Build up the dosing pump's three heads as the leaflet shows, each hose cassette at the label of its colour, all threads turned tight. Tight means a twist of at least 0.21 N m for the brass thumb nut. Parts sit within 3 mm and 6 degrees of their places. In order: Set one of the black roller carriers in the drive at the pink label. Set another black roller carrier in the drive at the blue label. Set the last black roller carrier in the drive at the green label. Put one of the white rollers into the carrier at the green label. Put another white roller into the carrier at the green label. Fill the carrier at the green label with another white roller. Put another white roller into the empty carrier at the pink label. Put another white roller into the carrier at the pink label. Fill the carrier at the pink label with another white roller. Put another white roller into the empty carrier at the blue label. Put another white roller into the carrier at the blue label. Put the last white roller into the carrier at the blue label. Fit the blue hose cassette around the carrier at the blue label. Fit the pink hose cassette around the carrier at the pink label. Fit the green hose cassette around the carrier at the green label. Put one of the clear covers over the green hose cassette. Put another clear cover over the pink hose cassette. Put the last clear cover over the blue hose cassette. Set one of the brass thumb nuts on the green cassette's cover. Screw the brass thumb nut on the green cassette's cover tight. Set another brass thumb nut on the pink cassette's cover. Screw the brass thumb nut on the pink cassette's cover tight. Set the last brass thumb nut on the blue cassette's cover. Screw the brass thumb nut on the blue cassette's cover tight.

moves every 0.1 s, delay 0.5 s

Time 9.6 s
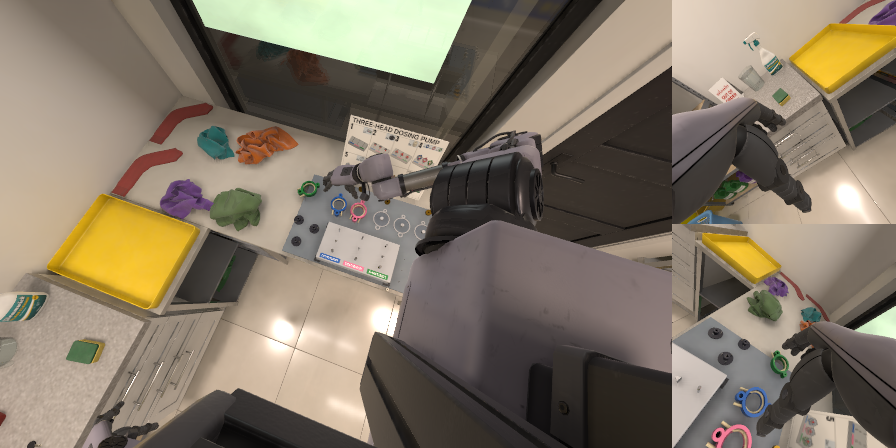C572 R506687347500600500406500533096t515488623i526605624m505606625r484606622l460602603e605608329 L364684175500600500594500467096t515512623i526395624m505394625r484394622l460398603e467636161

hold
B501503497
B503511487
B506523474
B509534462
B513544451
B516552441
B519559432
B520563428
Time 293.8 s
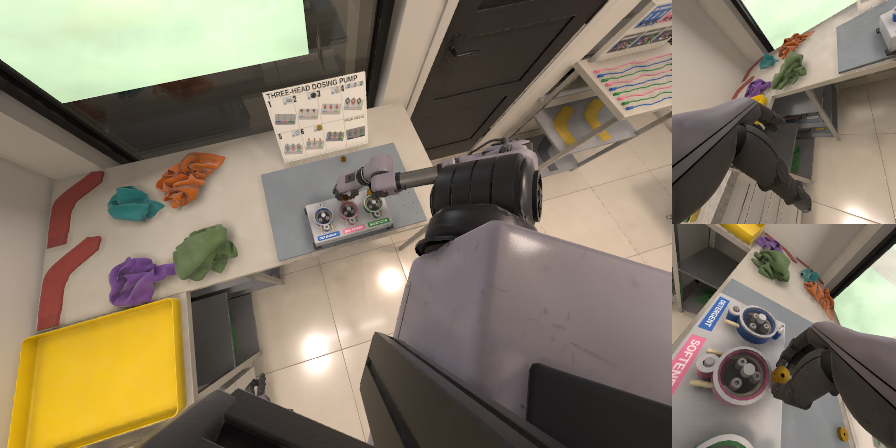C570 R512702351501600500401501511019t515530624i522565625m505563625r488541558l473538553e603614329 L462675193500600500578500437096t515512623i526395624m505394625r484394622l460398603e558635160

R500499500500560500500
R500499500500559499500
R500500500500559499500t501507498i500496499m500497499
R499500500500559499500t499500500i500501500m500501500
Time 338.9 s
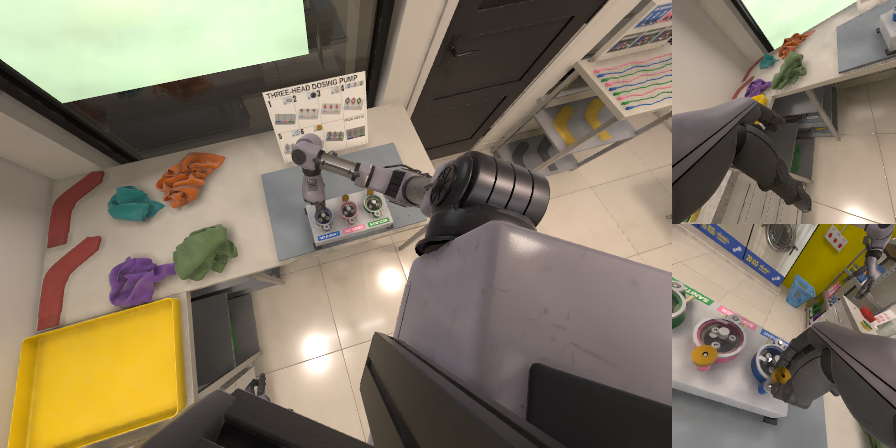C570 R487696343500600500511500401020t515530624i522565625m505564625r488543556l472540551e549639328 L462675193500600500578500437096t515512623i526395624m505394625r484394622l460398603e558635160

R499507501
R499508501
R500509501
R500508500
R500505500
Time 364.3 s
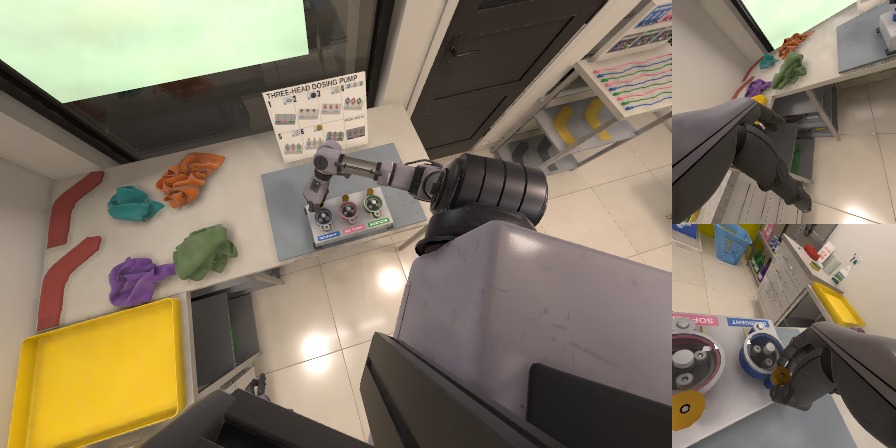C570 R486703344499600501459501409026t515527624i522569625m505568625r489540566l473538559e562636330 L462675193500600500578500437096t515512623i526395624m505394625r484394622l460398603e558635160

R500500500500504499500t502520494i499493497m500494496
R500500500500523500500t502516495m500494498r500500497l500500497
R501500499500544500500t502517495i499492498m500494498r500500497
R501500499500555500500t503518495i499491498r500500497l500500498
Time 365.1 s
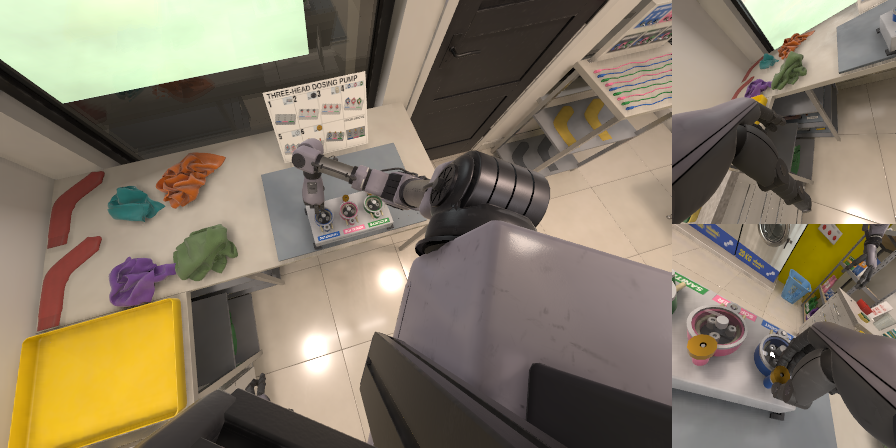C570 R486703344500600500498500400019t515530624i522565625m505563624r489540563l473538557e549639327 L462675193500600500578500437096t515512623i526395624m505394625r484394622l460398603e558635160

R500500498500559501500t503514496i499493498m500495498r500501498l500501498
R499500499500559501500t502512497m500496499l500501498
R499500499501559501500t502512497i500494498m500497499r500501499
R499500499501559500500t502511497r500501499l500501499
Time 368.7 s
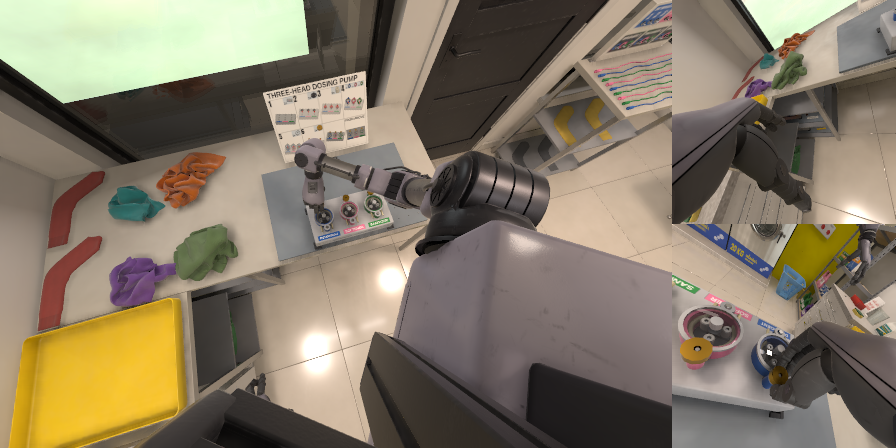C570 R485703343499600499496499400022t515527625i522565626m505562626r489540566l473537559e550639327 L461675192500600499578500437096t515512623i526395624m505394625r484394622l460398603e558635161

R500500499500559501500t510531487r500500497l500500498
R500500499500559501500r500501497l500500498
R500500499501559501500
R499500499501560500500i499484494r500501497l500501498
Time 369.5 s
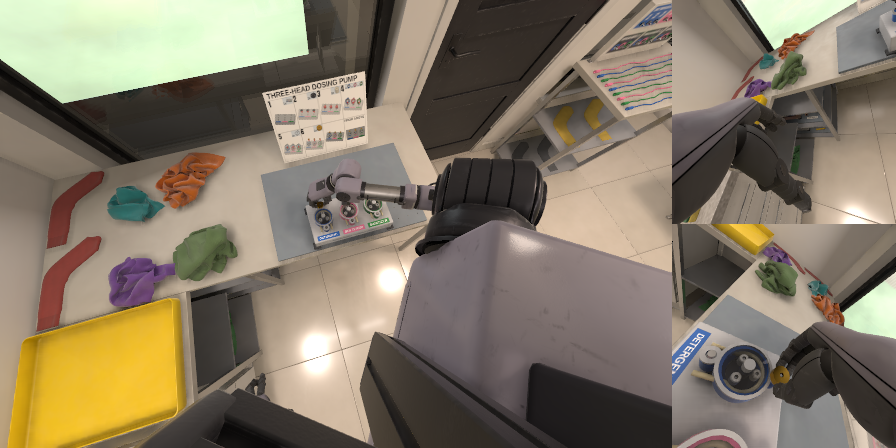C570 R486703344501600499400501505018t512531624i522564625m505562625r488541559l473538554e583637314 L462675193500600500578500437096t515512623i526395624m505394625r484394622l460398603e558635160

Rt515531487l500501499
Ri498482494m500490495l500501499
hold
hold
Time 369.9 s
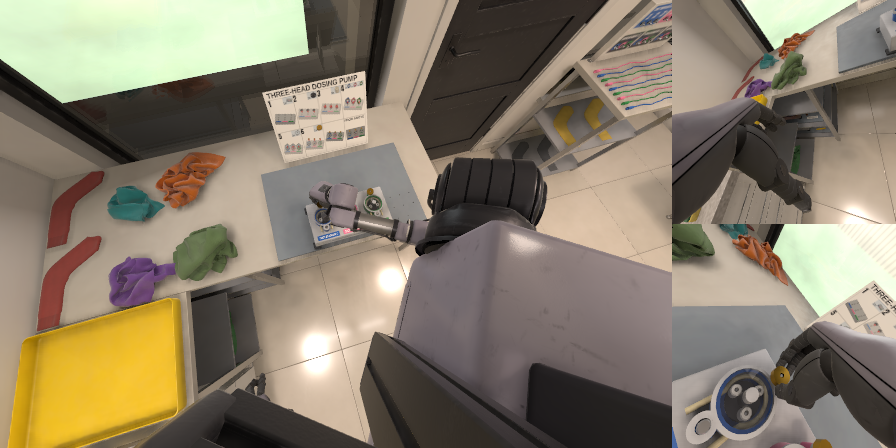C570 R486703343500600500427500569017t508531624i522564625m505561625r488542556l473538552e578645292 L462675192500600499578500437096t515512623i526395624m505394625r484394622l460398603e558635161

R497499498
R498499498499504500500
R498499498499515500500t512530487i498481493m500492496
R497499498500525501500
R496499497500520501500i498480492m500495498
R495499498500509501500t512528487i498479492m500501501
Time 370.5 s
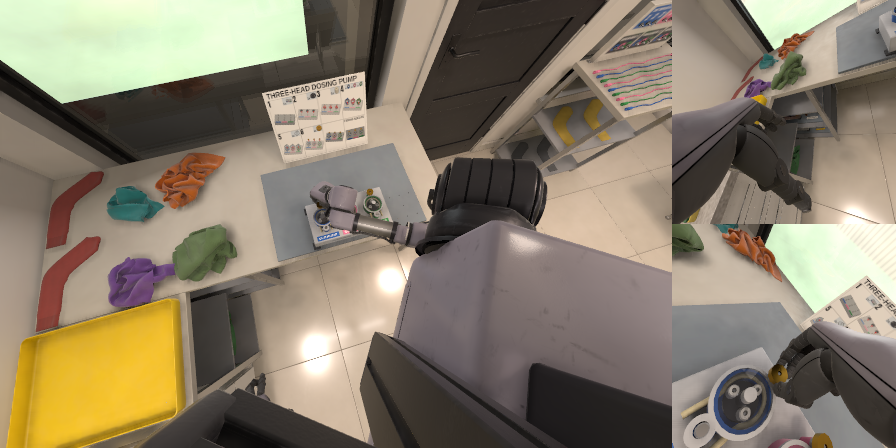C570 R487703344500600501429500571015t512532624i522565625m505557623r488543556l472540551e577645291 L462675193500600500578500437096t515512623i526395624m505394625r484394622l460398603e558635160

hold
hold
hold
R494499498t510521492i498483494
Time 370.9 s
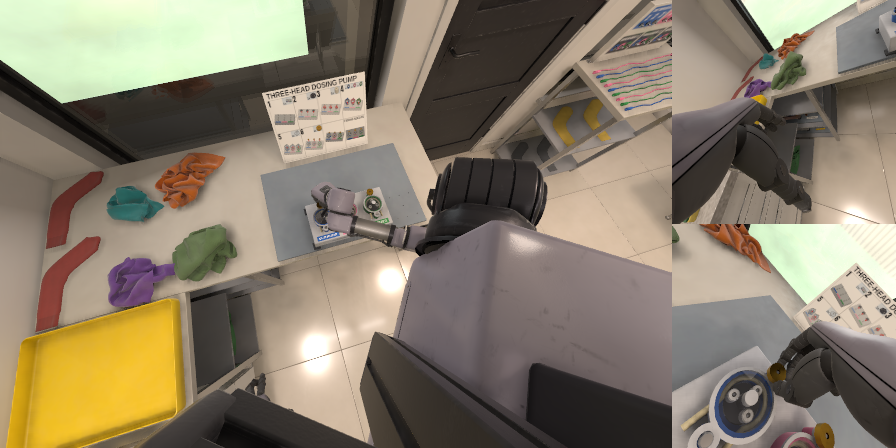C570 R488703344501600500443500582010t513534623i522566626m505552621r488543556l472540551e574646288 L462675193500600500578500437096t515512623i526395624m505394625r484394622l460398603e558635160

R493499497t504507498i499494498
Rt500499500i500501500
Rm500501500
R494499498t501500500
Rt504499501m500505504r500497510l501497509
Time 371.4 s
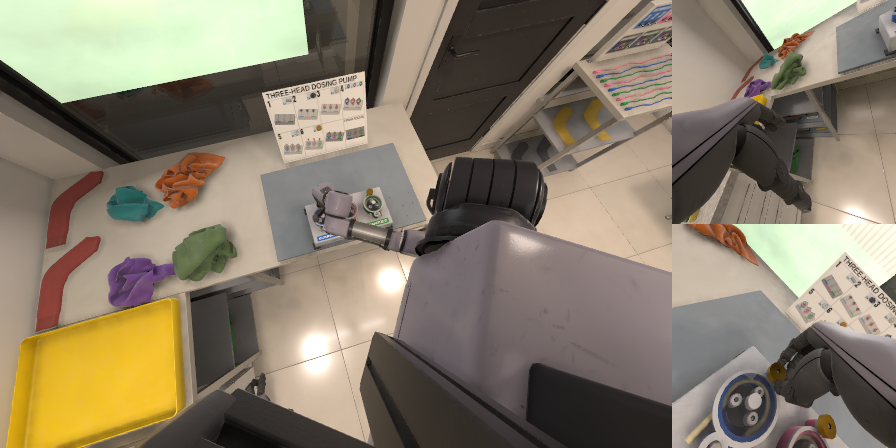C570 R488703344501600500448500586010t512535623i522566625m505552621r488543556l472540551e573646286 L462675193500600500578500437096t515512623i526395624m505394625r484394622l460398603e558635160

Rm500502504
Rt504499501
Rm500499502
Rm500498502
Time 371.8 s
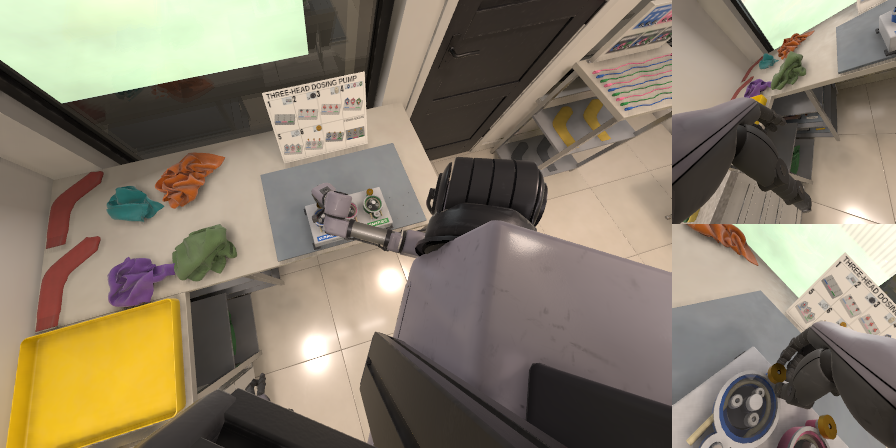C570 R488703344501600500449500586013t511532623i522568625m505553621r488543556l472540551e573646286 L462675193500600500578500437096t515512623i526395624m505394625r484394622l460398603e558635160

Rt502508498i500496499m500501500l500501499
Rt503521494i499490498m500496497r500501498l500500498
Rt504531488i499485496m500491494r500500497l500500497
Rt504532486i499484495m500489494r500500497
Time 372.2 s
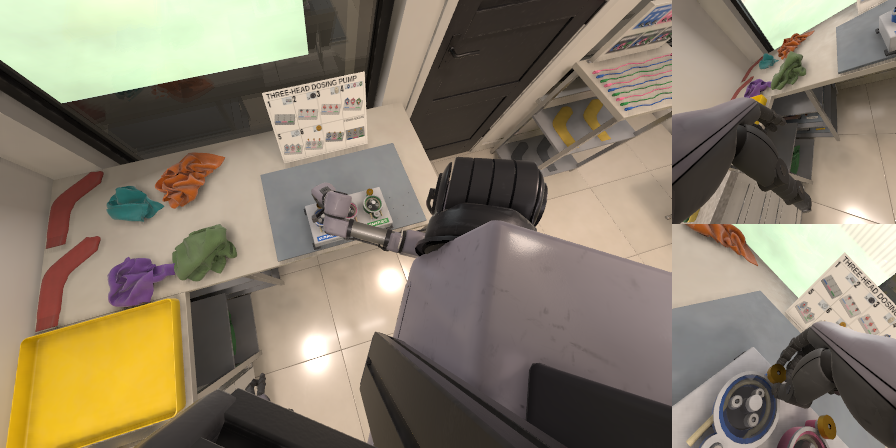C570 R488703344501600501449500586016t514529625i522568626m505552624r489540566l473537560e572647286 L462675193500600500578500437096t515512623i526395624m505394625r484394622l460398603e558635160

Rt505532486i499483494m500488494r500500497l500500497
Rm500489494r500500497
Rr500500497l500500498
Rm500490495r500501497l500501498
hold
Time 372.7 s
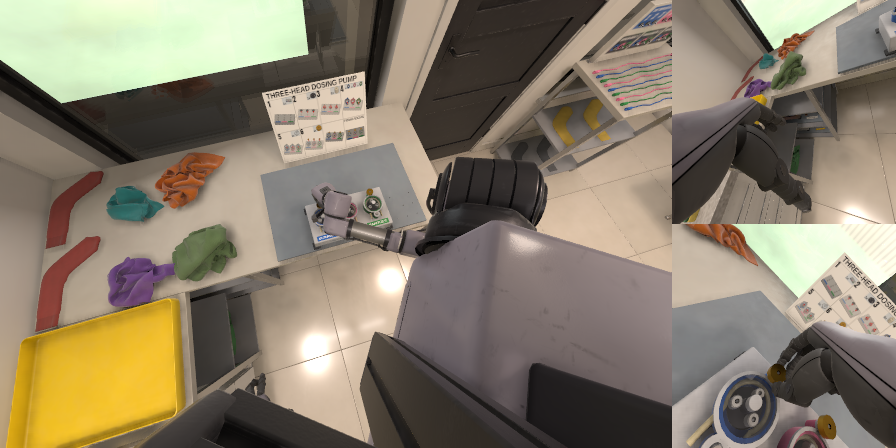C570 R488703344501600501449500586012t514532624i522566625m505551623r489540564l473537558e572647286 L462675193500600500578500437096t515512623i526395624m505394625r484394622l460398603e557635160

R494499498500503501500
R494500498500519501500t509530487i499483494r500501498l500501498
R494500497499533501500t512528488i498481494m500491495
R494499497499526501500
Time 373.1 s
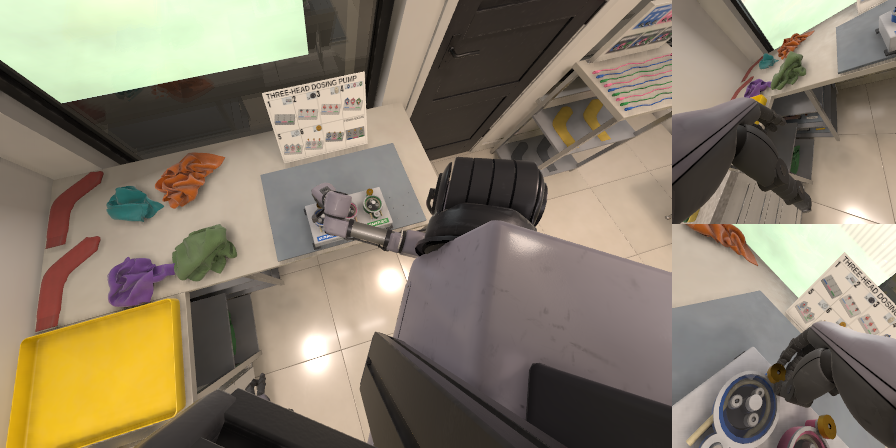C570 R488703344501600501449500586010t512533624i522566625m505549623r489540560l473537555e572647286 L462675193500600500578500437096t515512623i526395624m505394625r484394622l460398603e557635160

R493499497500512501500t510528488i499484495m500490495r500501499l500501499
R492499497t509528487i499484494
Rm500489494
hold
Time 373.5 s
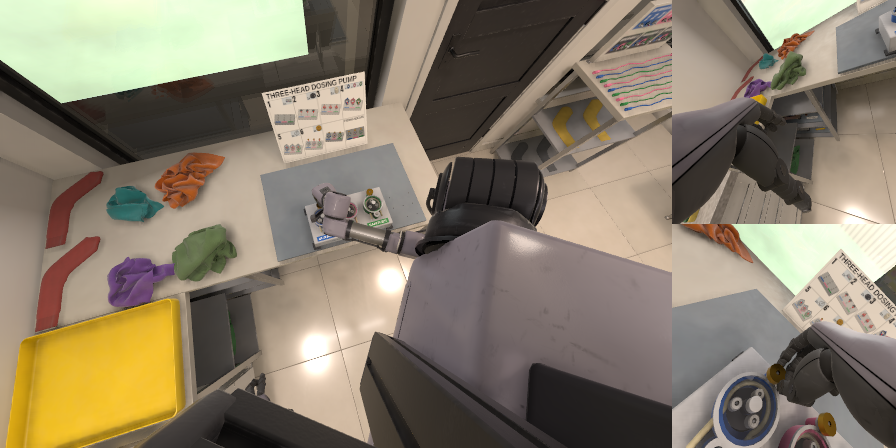C570 R488703344501600501458500591005t509536623i522565625m505548622r488541558l473538553e570647284 L462675193500600500578500437096t515512623i526395624m505394625r484394622l460398603e557635160

Ri499483495
Rt510527489i499484495
R492498497t508517494i499490497m500498497r500499502l500500502
Rt505497500i500501499m500512501r500499505l501498505
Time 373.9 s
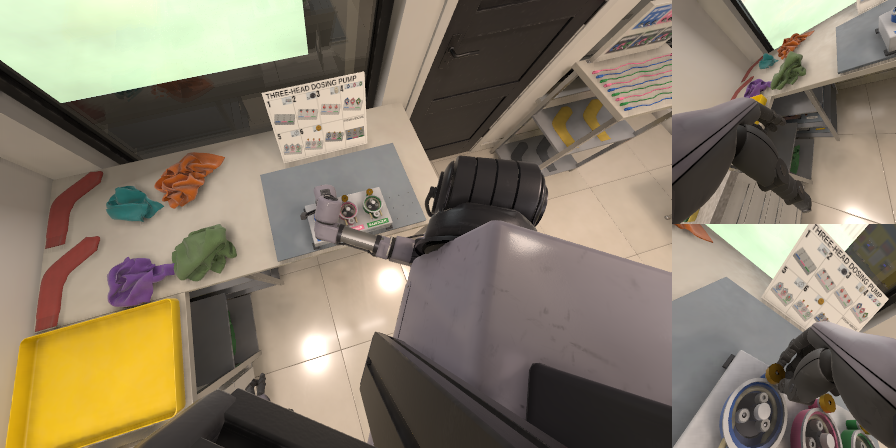C570 R488703344501600500480500598002t508539622i522564625m505548623r488543556l472540551e565648281 L462675193500600500578500437096t515512623i526395624m505394625r484394622l460398603e557635160

Rt503482502i501509500m500524503r500497507l501498506
Rt504480502i501509500m500520502r500498507l500499505
Rt506483501i501508500m500515501r500499505l500500504
Rt505493500i500503500m500506500r500500503
Rt503499500
Rt501502500i500499500
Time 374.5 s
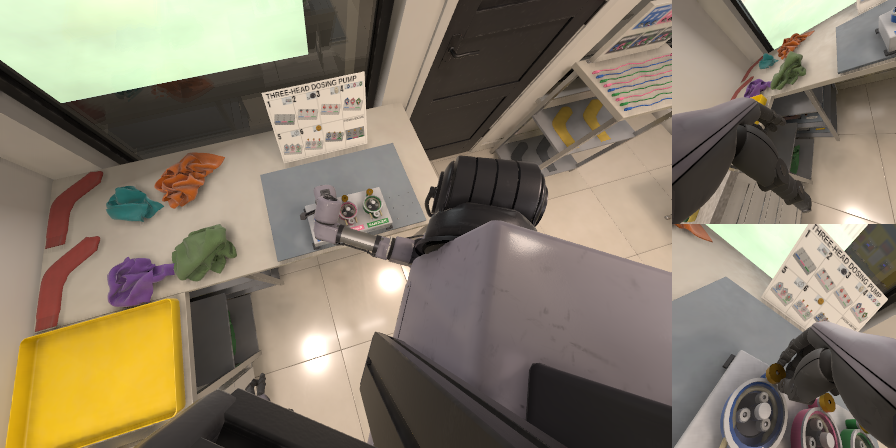C570 R488703344501600500480500598005t508538622i522566625m505551623r488542558l473539553e565648281 L462675193500600500578500437096t515512623i526395624m505394625r484394622l460398603e557635160

hold
R500500500500498500500t500502500i500499500m500499500
R499500500500488500500t500503500i500499500m500498500
R500500500500478500500t500508499i500496500m500496499r500500498l500500498
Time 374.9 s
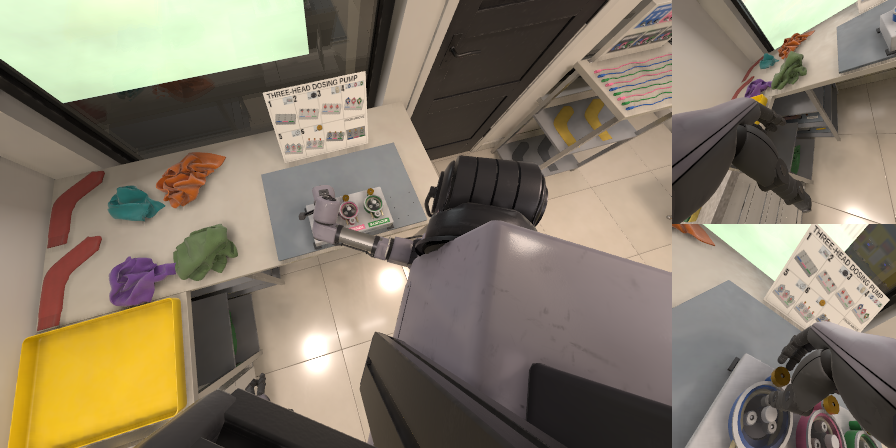C570 R487703343500600500480500598042t514517624i523575625m505574625r489540565l473538559e564648281 L462675193500600500578500437096t515512623i526395624m505394625r484394622l460398603e558635160

R501500501500472500500t500502500i500497500m500497500r500501500l500499500
R501500500500473501500t500504499i500497499m500497499
R500499500500483501500t501510498i500494499m500494499r500500498l500500498
R500500500500493500500t500498500i500501500m500501500r500499500l500501500
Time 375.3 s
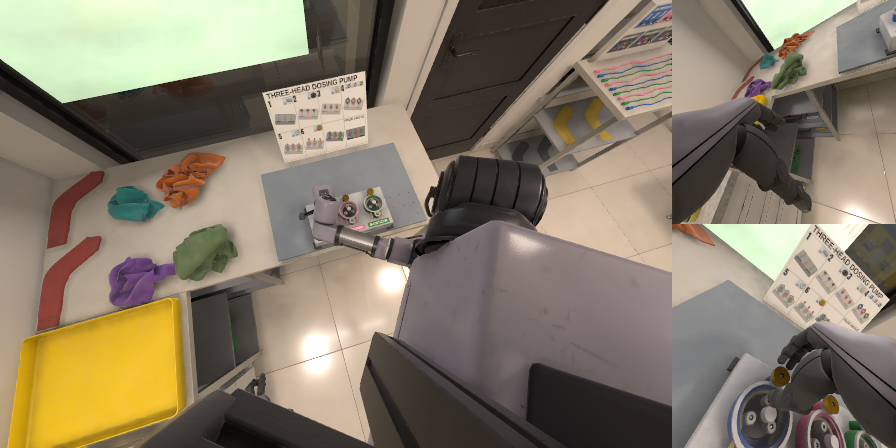C570 R486703343500600500479500598040t515519624i523574625m505574625r489540566l473538560e564648281 L462675193500600500578500437096t515512623i526395624m505394625r484394622l460398603e558635160

Rt500495501i500502501l500500501
Ri500501501m500500501r500500502
Ri500496501m500496501
Ri499495500
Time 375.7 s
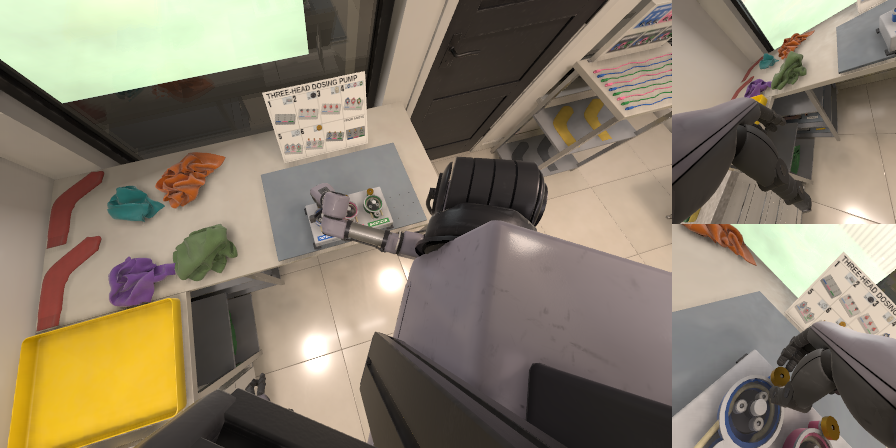C570 R486703343500600500447500585031t515524624i523571625m505570625r489541566l473537559e572647286 L462675193500600500578500437096t515512623i526395624m505394625r484394622l460398603e558635160

Ri499493500m500495500
Ri499493499m500494499
Ri500499499m500494499
Ri500500499m500498500
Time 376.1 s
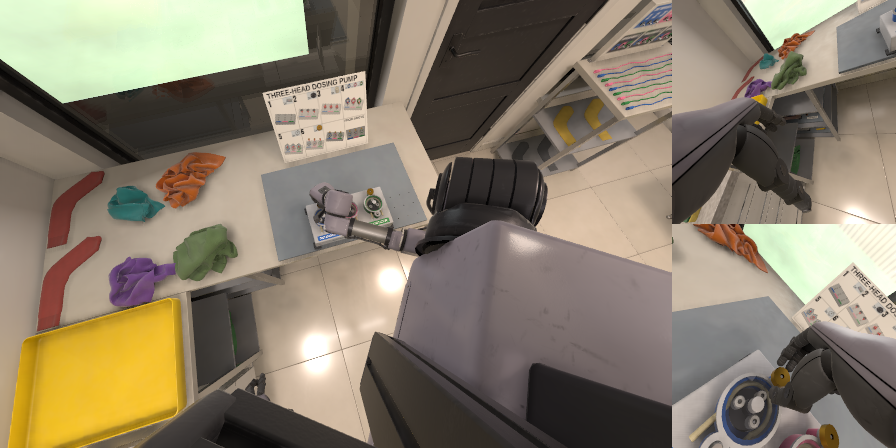C570 R486703343500600501442500581032t515523624i523570625m505570625r489540566l473537559e573646287 L462675193500600500578500437096t515512623i526395624m505394625r484394622l460398603e558635160

Rt501511498i499492498m500495498r500500499l500500499
Rt502523494i499485496m500490495r500500497l500500498
Rt503530489i498481494m500485493l500500497
Rr500500497
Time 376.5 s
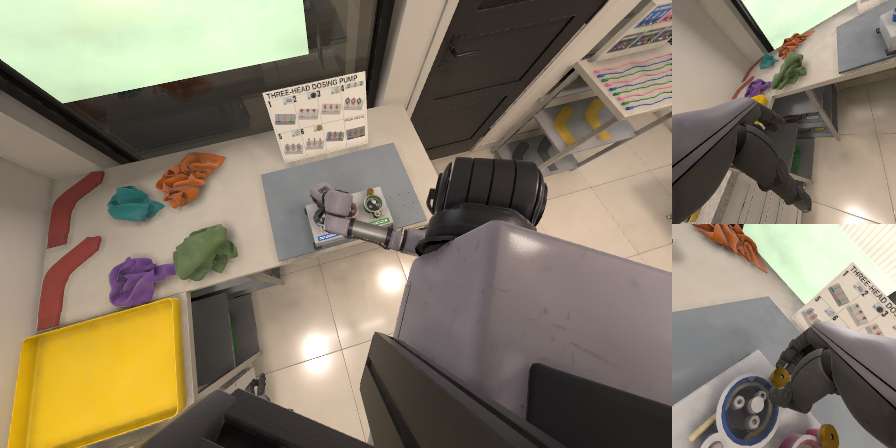C570 R486703343500600501442500581026t515523624i522564626m505564625r489540566l473537560e573646287 L462675193500600500578500437096t515512623i526395624m505394625r484394622l460398603e558635160

Rt503528489i498480493m500486493r500500497l500500498
Rt503528490r500500497l500500498
Rr500500497l500500498
Rm500486494r500501497l500500498
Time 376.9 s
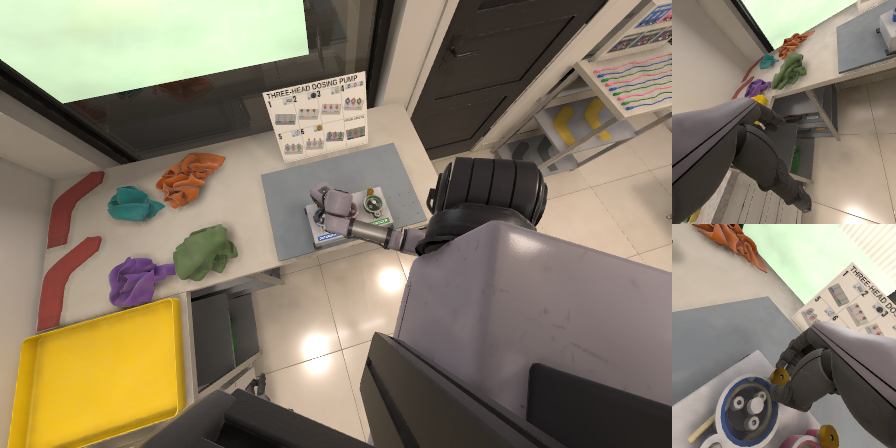C570 R486703343500600501442500581020t516527623i522563625m505561625r489540565l473537558e573646287 L462675193500600500578500437096t515512623i526395624m505394625r484394622l460398603e558635160

hold
R500500499499502500500t503528489r500501498l500501498
R500500499499514500500
R500500499500524500500
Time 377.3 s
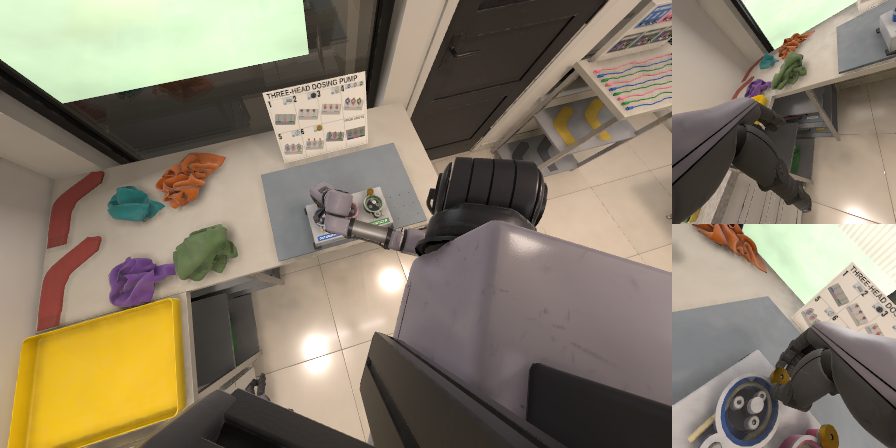C570 R486703343500600501442500581018t515528623i522563626m505560624r489540561l473537556e573646287 L462675193500600500578500437096t515512623i526395624m505394625r484394622l460398603e558635160

R500500498500519500500r500501499l500501499
R501500499
Rt509528489m500484492r500501499l500501499
hold
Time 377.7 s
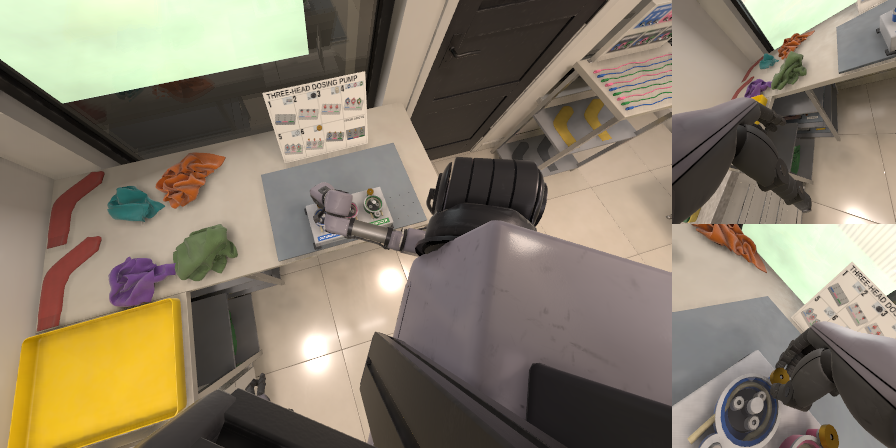C570 R486703343500600500443500582018t515528623i522563626m505560625r488541558l473538553e573646287 L462675193500600500578500437096t515512623i526395624m505394625r484394622l460398603e558635160

hold
R501500499500513499500
R501500499500524499500t510528489l500501500
R501500499500519499500
